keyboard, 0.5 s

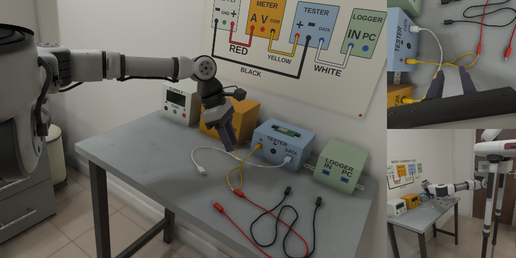R 142 408 722, 46 87 -19, -39 0 -92, 33. Base. Camera 500, 4 46 89, 100 -9 0

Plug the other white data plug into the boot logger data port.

> a65 f12 s1 e31
